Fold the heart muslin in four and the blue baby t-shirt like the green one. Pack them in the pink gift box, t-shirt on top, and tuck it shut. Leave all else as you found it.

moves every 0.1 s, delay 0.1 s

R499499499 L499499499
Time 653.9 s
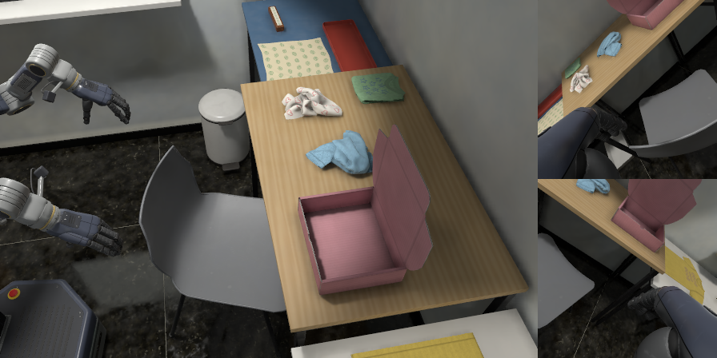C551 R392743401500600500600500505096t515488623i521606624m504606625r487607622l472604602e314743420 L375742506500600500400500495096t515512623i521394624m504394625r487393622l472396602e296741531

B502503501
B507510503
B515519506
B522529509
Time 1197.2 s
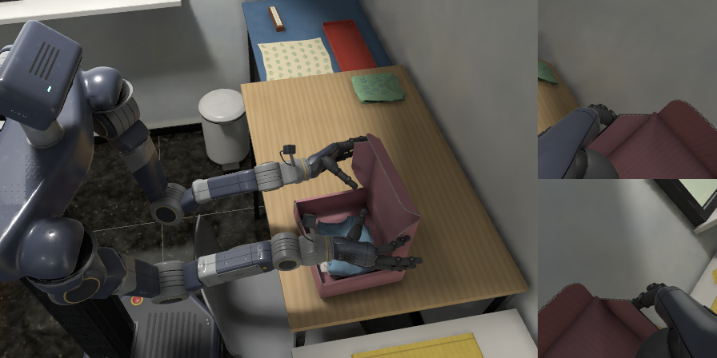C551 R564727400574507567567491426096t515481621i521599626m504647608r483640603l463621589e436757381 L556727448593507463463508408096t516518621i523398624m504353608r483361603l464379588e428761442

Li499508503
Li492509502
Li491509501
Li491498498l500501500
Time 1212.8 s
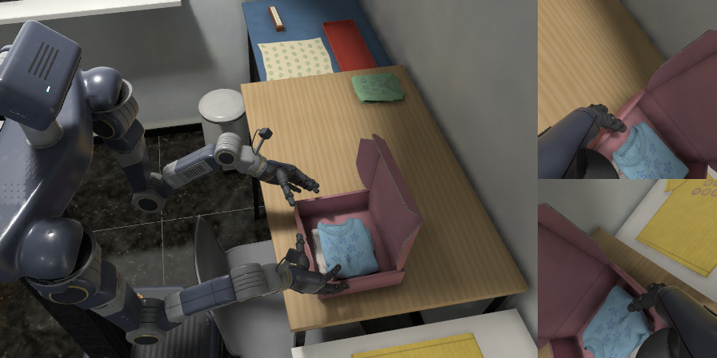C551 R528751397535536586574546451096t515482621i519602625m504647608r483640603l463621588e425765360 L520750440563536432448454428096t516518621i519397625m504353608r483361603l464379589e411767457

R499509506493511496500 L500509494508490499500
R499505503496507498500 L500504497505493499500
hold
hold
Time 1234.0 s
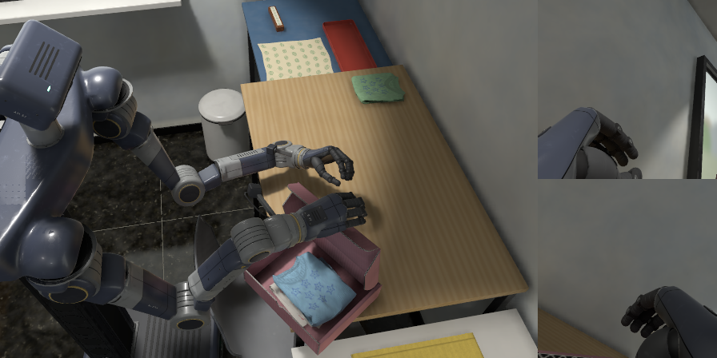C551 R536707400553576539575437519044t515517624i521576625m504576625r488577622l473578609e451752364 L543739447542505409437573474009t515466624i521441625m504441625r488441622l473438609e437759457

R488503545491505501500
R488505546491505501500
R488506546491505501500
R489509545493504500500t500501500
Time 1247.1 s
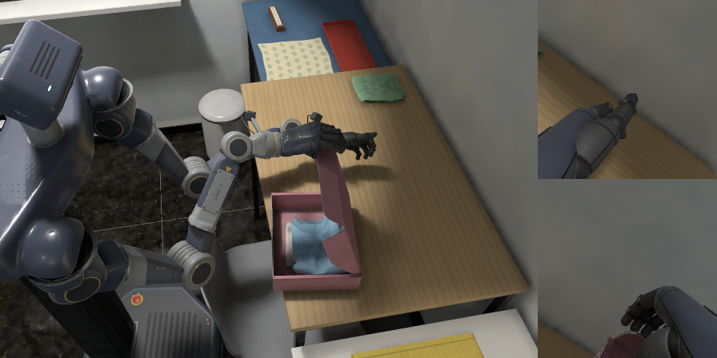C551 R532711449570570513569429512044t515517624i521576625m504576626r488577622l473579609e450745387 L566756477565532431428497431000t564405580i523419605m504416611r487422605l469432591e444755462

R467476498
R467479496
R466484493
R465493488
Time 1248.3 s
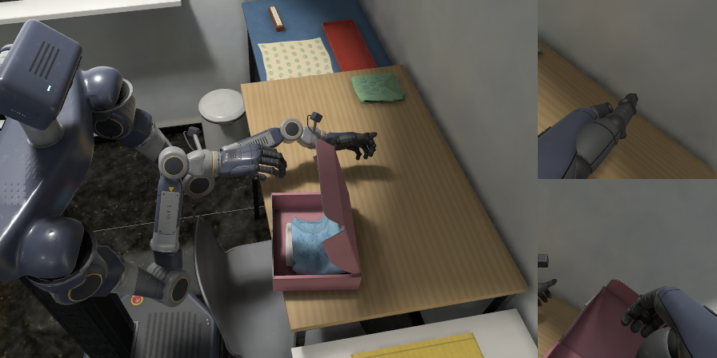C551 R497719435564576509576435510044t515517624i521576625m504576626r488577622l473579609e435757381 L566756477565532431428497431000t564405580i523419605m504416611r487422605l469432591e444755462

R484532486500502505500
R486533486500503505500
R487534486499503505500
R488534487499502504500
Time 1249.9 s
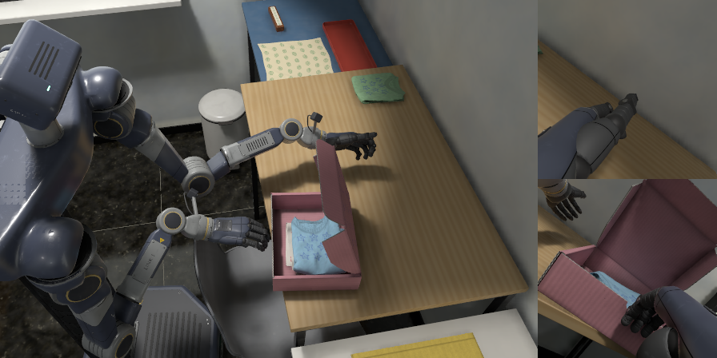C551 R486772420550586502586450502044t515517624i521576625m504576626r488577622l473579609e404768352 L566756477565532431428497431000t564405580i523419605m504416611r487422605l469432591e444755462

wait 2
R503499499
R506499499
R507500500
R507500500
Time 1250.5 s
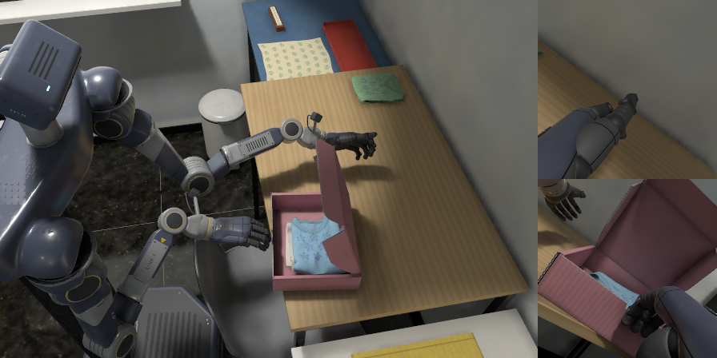C551 R488772420550586502586450503044t515517624i521576625m504576625r488577622l473579609e405768352 L566756477565532431428497431000t564405580i523419605m504416611r487422605l469432591e444755462

R508500498500499500500
R510499496500498500500
R512499495500498500500
R514499495500497500500
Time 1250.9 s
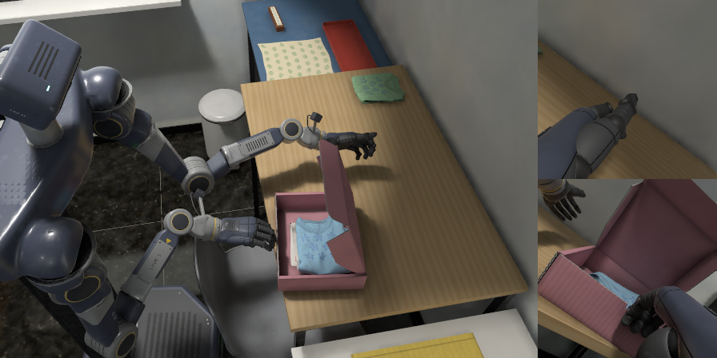C551 R492772420550586502586450504043t515517624i521576625m504576625r488577622l473579609e405768353 L566756477565532431428497431000t564405580i523419605m504416611r487422605l469432591e444755462

R516500495500497500500
R516500496500497500500m501501500
R513499496500497500500m501502500
R511499496500498500500
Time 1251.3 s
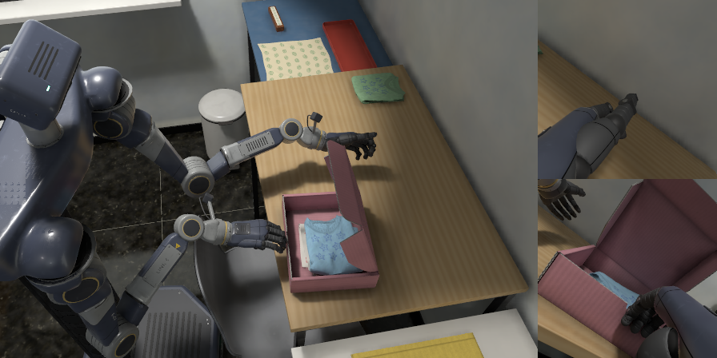C551 R499772418550587504586450508043t515517624i521576625m504575625r488577622l473579609e406768354 L566756477565532431428497431000t564405580i523419605m504416611r487422605l469432591e444755462

R507499497501498500500m500502500
R503500499
R501500499
Rm499501500
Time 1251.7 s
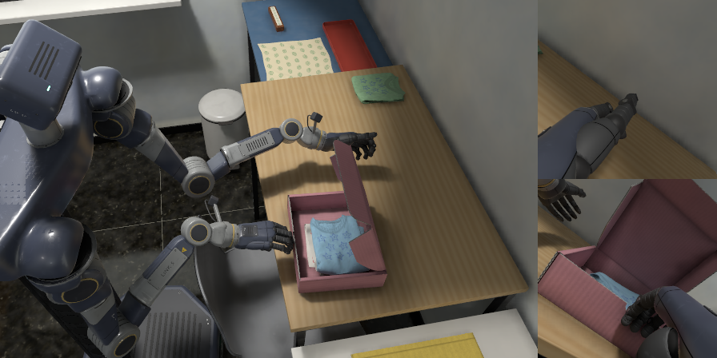C551 R502772418550587506586450510044t515517624i521576625m505577625r488577622l473579609e406768354 L566756477565532431428497431000t564405580i523419605m504416611r487422605l469432591e444755462

hold
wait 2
R502499498
R506499497500499500500
R510499496500498500500m500500501
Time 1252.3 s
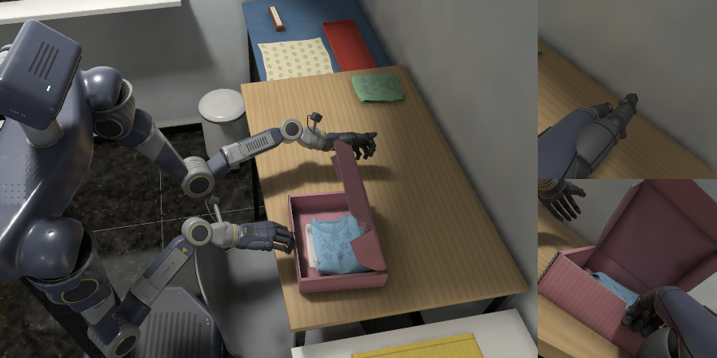C551 R503772417550587506586450510044t515517624i521576625m504577625r488577622l473579609e407768354 L566756477565532431428497431000t564405580i523419605m504416611r487422605l469432591e444755462

R512500496500497500500
R513500496500497500500
R513499495500497500500m500501500
R510499496
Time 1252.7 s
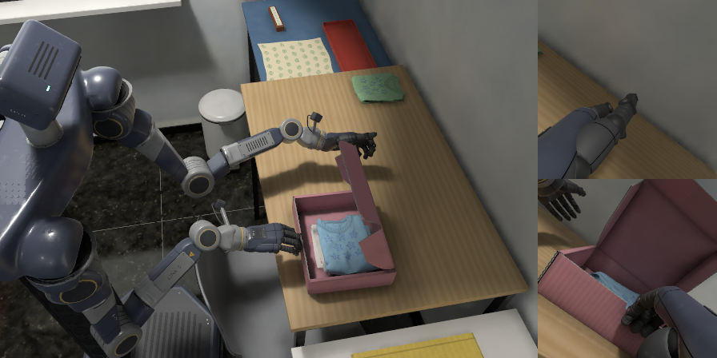C551 R508772416549587508586450513044t515517624i521576625m504576626r488577622l473579609e408768355 L566756477565532431428497431000t564405580i523419605m504416611r487422605l469432591e444755462

R506498496500499500500
R498489497 L500499498501502500500
R492477499 L502500497502504501500
R492465503500499501500 L503501496503505501500
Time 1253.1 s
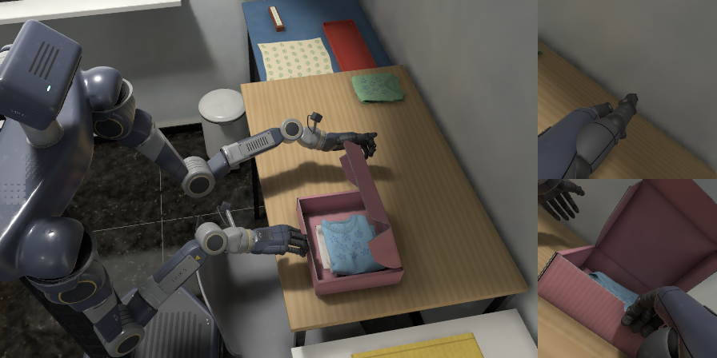C551 R511770414549587509585450515044t515517624i521576625m504576626r488577622l473579609e409768356 L566756477564533431427497431000t564405580i523419605m504416611r487422605l469432591e444755462

R496457506 L504502495503506501500
R501454509499499502500 L505502495503507502500
R504453510499499503500 L505501495504507502500
R506453510499498503500 L505501495504507502500
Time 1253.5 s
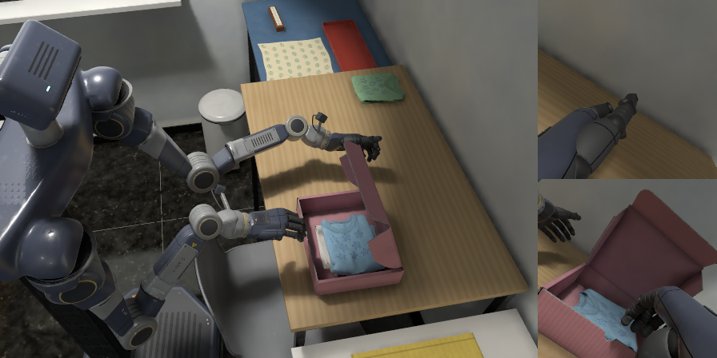C551 R509753417547588509586452516044t515517624i521576625m504577626r488577622l473579609e418767361 L568758475557537427421498438000t564405580i523419605m504416611r486422605l469432591e448752464

R506454510500498503500 L504501495503507502500
R508454510500499503500 L504502494503507501500
R511454509499499503500 L503502493504507501500
R514455509499498504500 L503503492504507501500
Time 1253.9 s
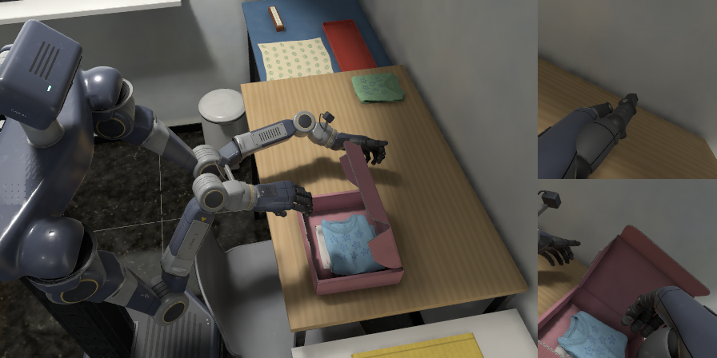C551 R513733422543590509588456519044t515517624i521576625m504577626r488577622l473579609e437759373 L571759473548542423415499447000t564405580i523419605m504416611r486422605l469432591e453748467

R515456509499498504500 L503504491504507502500
R516456508499498504500 L502504490503507502500
R516456508499498504500 L501505488503507502500
R517456509500498504500 L500507486504507501500
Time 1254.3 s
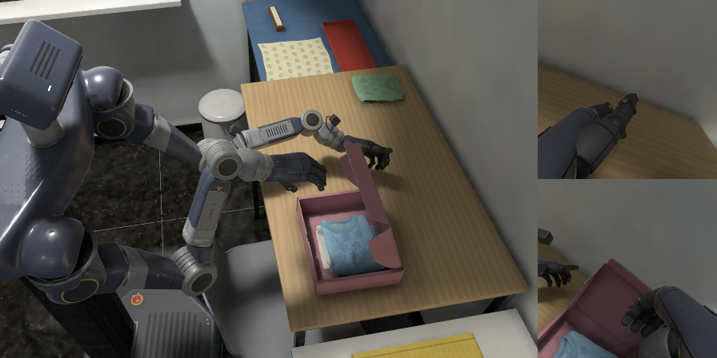C551 R519714426537593508590462522044t515517624i521576625m504577626r488577622l473579609e453743385 L572761469538548421410499456000t564405580i523419605m504416611r486422605l469432591e456744469

R520459510500498504500 L499508484504507501500
R527467512499498505500 L498510482503507502500
R535475514499497505500 L497510481503507502500
R540481515499497506500 L497510481504507501500
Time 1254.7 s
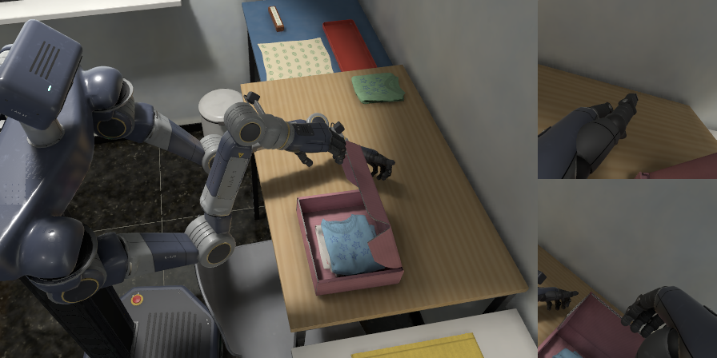C551 R529697431529595507592470525044t515517624i521576625m504577626r488577622l473579609e464724392 L572766463528553420406498466000t564405580i523419605m504416611r486422605l469432591e459741470

R542487515499497506500 L498510482503507501500
R542497513499498504500 L498507486502505501500
R540507511500499502500 L498504491502503501500
R530511507m500499500
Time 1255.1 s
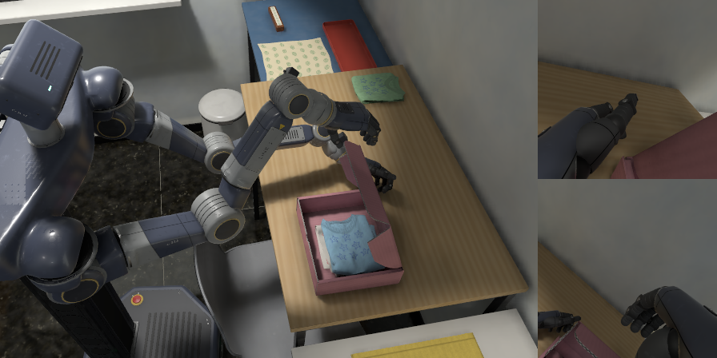C551 R546692439520598506593479530044t515517624i521576625m504577626r488577622l473579609e470704394 L572770456519556420403498475000t564405580i523419605m504416611r486422605l469432591e461738469

R518510503 L498499498
R508506501
hold
hold
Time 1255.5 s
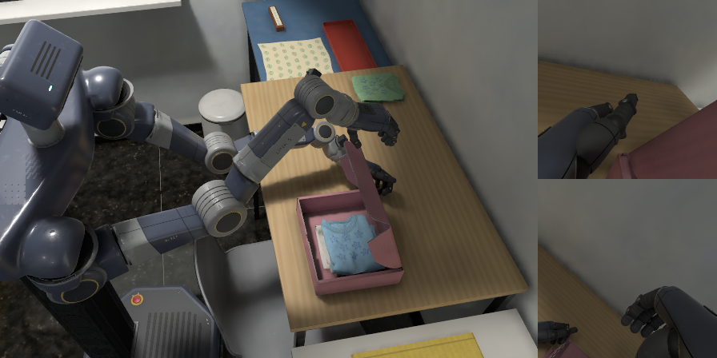C551 R556696441519598506593480530044t515517624i521576625m504576626r488577622l473579609e471698394 L571771455518557420403498477000t564405580i523419605m504416611r486422605l469432591e461738469

hold
R496509497500500498500
R494518495501501498500
R493517496501501498500
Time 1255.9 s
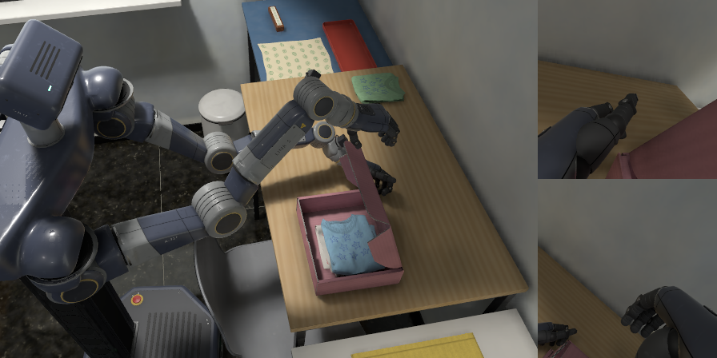C551 R556698441520598506593479530044t515517624i521576625m504576626r488577622l473579609e470701394 L571771455518557420403498477000t564405580i523419605m504416611r486422605l469432591e461738469

R493509497501500498500
R490506497500500498500
R487506497500500497500
R483508497501500496500
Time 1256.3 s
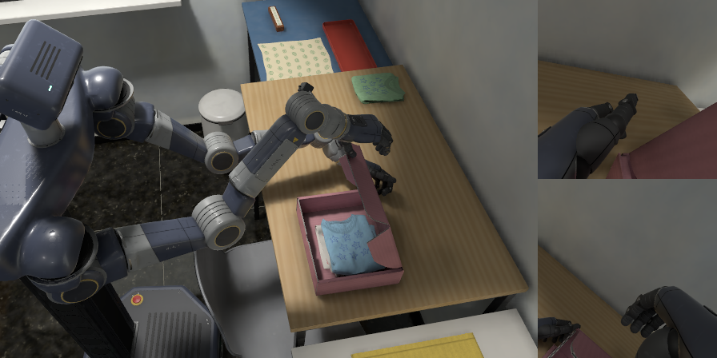C551 R553703440523597507592475529044t515517624i521576625m504576626r488577622l473579609e469710393 L571771455518557420403498477000t564405580i523419605m504416611r486422605l469432591e461738469

R480510496502500495500
R477512495502500494500 L497498498
R476514495502500493500 L496498498
R476516495502500492500 L495499497
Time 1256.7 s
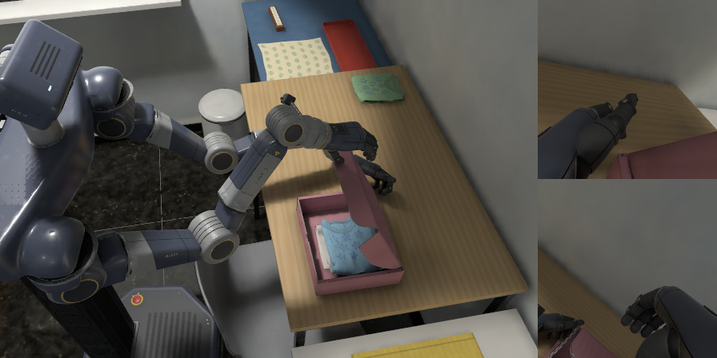C551 R545707439531595510590467529043t515518624i521576625m504576626r488577622l473579609e465724391 L571771455518557420403498477000t564405580i523419605m504416611r486421605l469432591e461738469

R477517495502500492500 L494499497
R478518495503500492500 L492499496500501500500
R479519496503500492500 L492499496
R481519496502500493500 L492499496
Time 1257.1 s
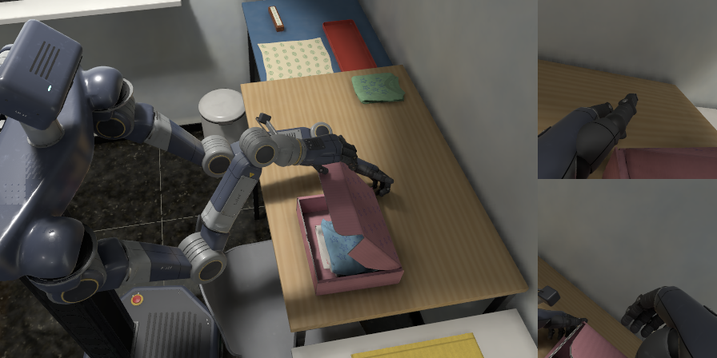C551 R536714437543589514585455527042t515519624i521576625m504576626r488577622l473579609e456739386 L569771454518557420403498477000t564405580i523419605m504416611r486422605l469432591e459741468

R484517497501500494500t500497500 L493499496
R488514498501500495500 L495499497
R492510498501500497500 L496499498
R496506499m500501500
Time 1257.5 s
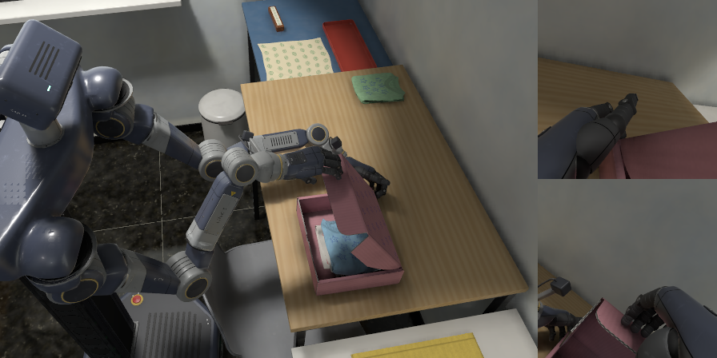C551 R529721436551584516580446526044t515517624i521576625m504576625r488577622l473579609e448750381 L567771453517557420403498477000t564405580i523419605m504416611r486422605l469432591e457743467

Rt500501500
hold
hold
R499500500498500507500t500504500i500496500m500496500r500496500l500495500 L499499499
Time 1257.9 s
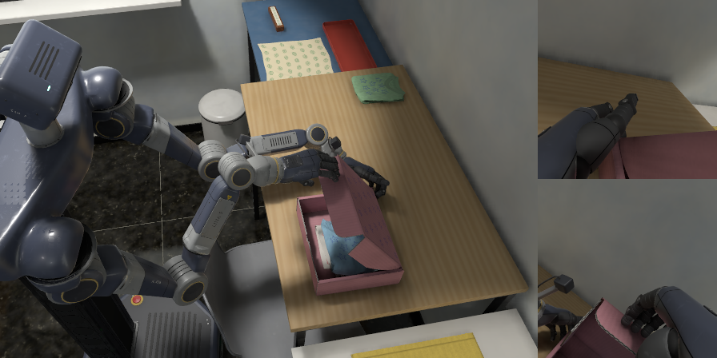C551 R528723436552584516580445525044t515517624i521576625m504576625r488577622l473579609e446751380 L566771452517557420403498477000t564405580i523419605m504416611r486421605l469432591e457744467

R498499500496500513500t500512500i500488500m500489500r500488500l500487500
R498500500496500515500i500488500m500488500r500488500l500487500
R497503500496500514500t500511500i500488500m500488500r500488500l500488500 L499499499500501499500
R497505500496500513500t500510500i500495500m500487500r500495500l500495500 L499500499499503498500
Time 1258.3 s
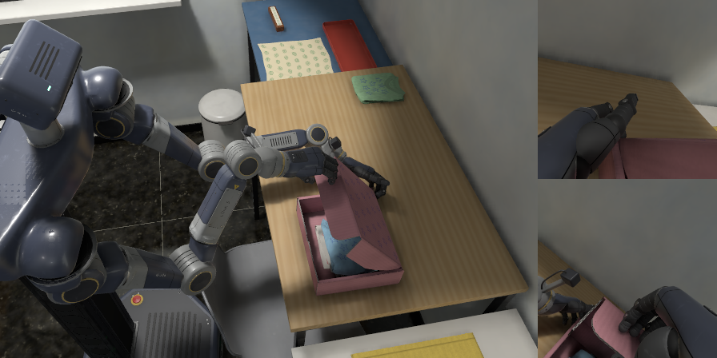C551 R527723436537592512588461528024t515528624i521565625m504569626r488566622l472566609e451746384 L566771452517557420403498478000t564405580i523419605m504416611r486421605l469432591e457744467

R497506500497500512500t500503500i500495500m500494500r500495500l500495500 L499500498499504497500
R498506499498500508500t500504500i500496500m500494500r500496500 L500500498498505496500
R499506499499500504500t500504498i500496499m501499499l500498500 L500500498498505496500
R500507499500500499500t501516494i499492497m501496498 L498499498
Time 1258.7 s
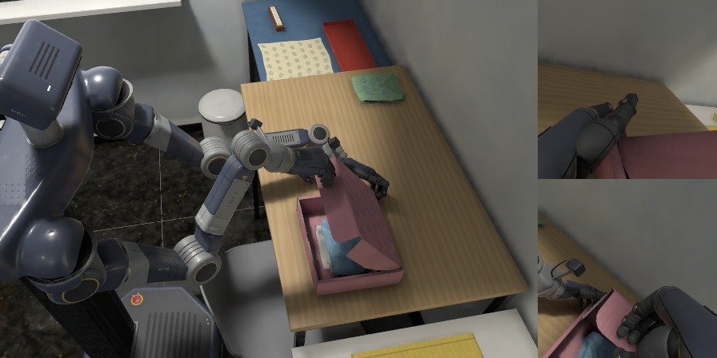C551 R526725436524597507592474529009t515534624i521559626m504559625r488559622l472560609e454741387 L566771452514555417401502484000t564405580i523419605m504416611r486421605l469432591e458742468

R499507499502500495500t503525489i499487494m501493497 L497498499
R498506499503500493500t503524489i499487495 L496499498
R498506499503500492500t503516493i499490496m500496499 L496499498
R499505499503500490500t502506497i500494498m499500500
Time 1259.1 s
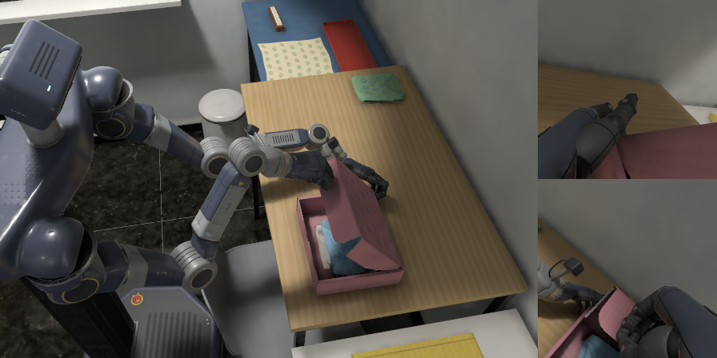C551 R526727436531594510590467528000t515548620i521555624m505554623r488558621l473560609e452744385 L566771451514554417401503485000t564405580i523419605m504416611r486421605l469432591e458742468

R499504499503500489500t500487504i501503502m499504502
R499504499503501491500i501504502
R499503499502500493500 L499499500
R499502499501500495500i500504501
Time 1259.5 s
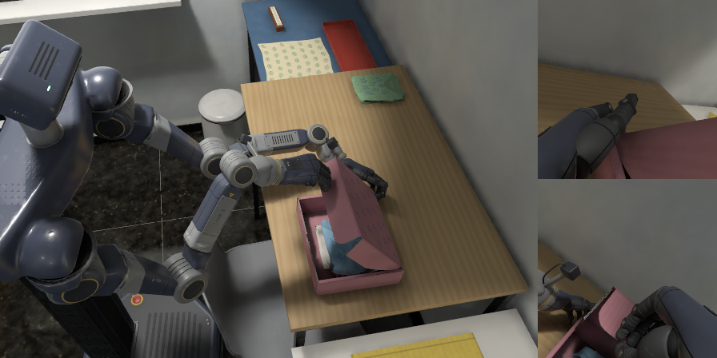C551 R526728436544589514585454526004t515537623i521556625m504556624r488558622l473560609e446751381 L565771451514554417401503485000t564405580i523419605m504416611r486421605l469432591e458742468

R500501499
Rm501502502
Rt500500501 Lr501501500
Rt500501501i499502501 L499498500
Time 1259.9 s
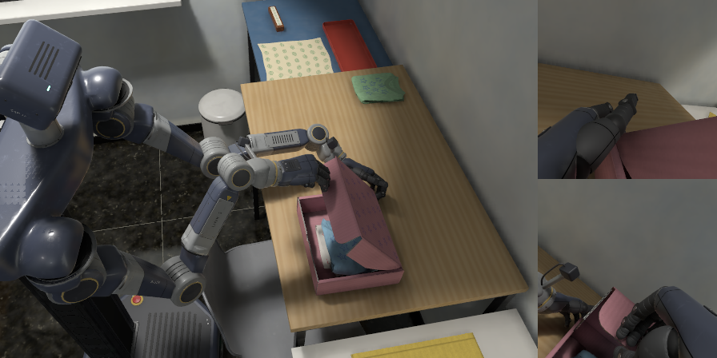C551 R526729436546587514583451526007t515535624i521558625m504557625r488558622l473560609e445752380 L565771451514554417401503485000t564405580i523419605m504416611r486421606l469432591e458742468

Ri499501500 L501492502499502497500
L502485504498505493500
Rm499503501 L499478505497507490500
Ri500499500 L494475504497509488500r499500500
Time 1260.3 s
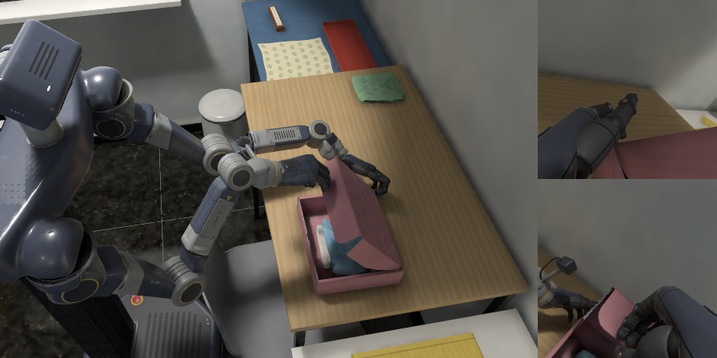C551 R526729436546587514583451526006t515536625i520559626m505557625r488558622l473560609e445752380 L566767453513552415401510490000t564405580i523419605m504416611r487422606l469432591e460740470

Ri501499500 L488474502496509487500
L484474498496510487500
L482475497496510487500
L482474497496509488500
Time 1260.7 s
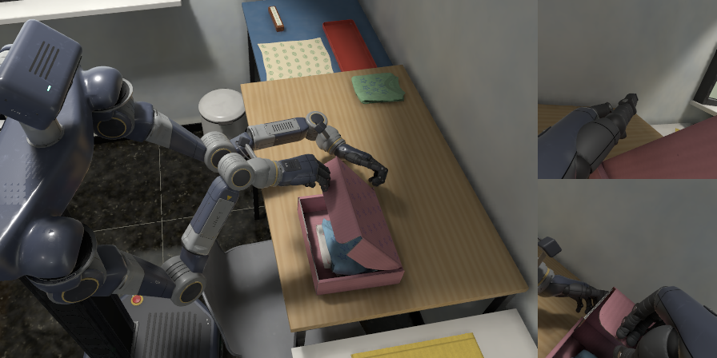C551 R526729437547587514583451526006t515536625i521558626m504557625r488558622l473560609e445752380 L561756453510545411404529503000t564405580i523419605m504416611r486422606l469432591e460739471

L481475496496509488500
L480475494496510488500
L479477492496510488500
L479479491497509489500
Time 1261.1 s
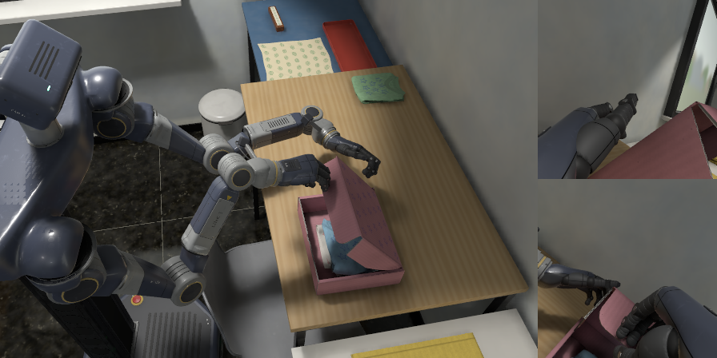C551 R526729437547587514583451526006t515536625i521558626m504558625r488558622l473560609e445752380 L553745451506539408413546514000t564405580i523419605m504416611r486422606l469432591e459741470

L483487493498506492500
L488496496
Rm500502501 L493500498499501499500
hold
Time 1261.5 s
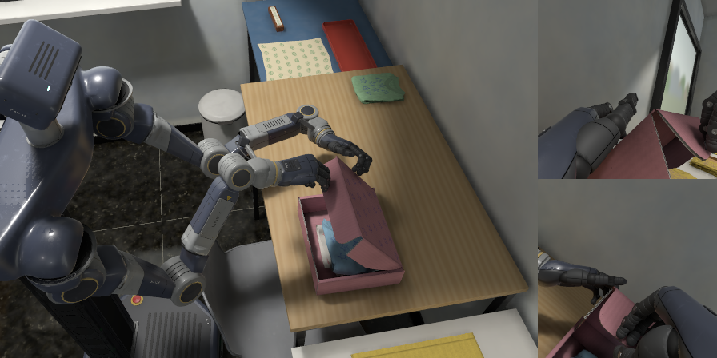C551 R526729436547587514583451526007t515536625i521558626m504558625r488558622l473560609e445752380 L546741449503536407419555519000t564405580i523419605m504416611r486422606l469432591e457743469

hold
hold
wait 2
R500496499
R500492499
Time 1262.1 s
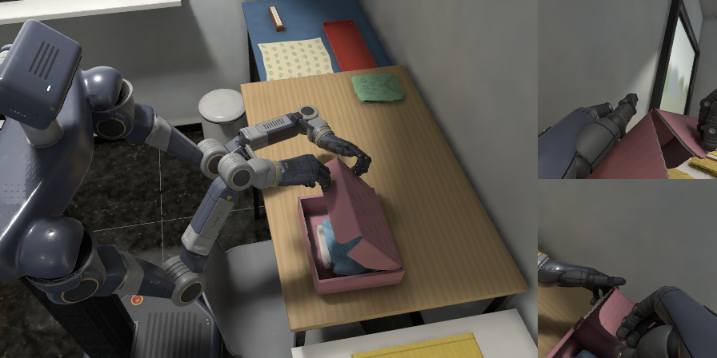C551 R526729436547587514583451526006t515536625i521558626m504558625r488558622l473560609e445752380 L546741449503536407419555519000t564405580i523419605m504416611r486422606l469432591e457743468

R500487499
R501481499
R501476496
R501475493
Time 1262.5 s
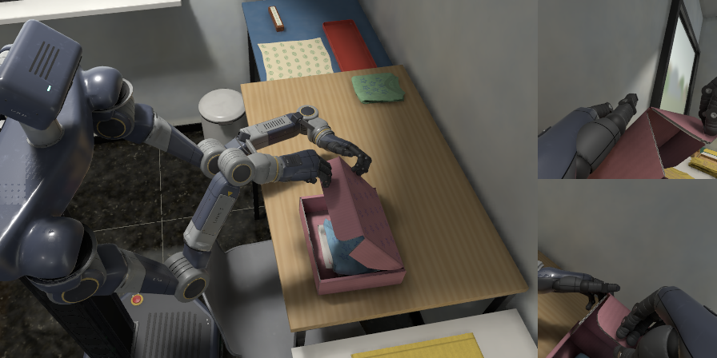C551 R527723436546587514583451526007t515536625i521558626m504558626r488558622l473560609e447750382 L546741449503536407419555519000t564405580i523419605m504416611r486422606l469432591e457743468

R500483494m500499500 Lr501500500
R499493497
R499498498m500498499
hold
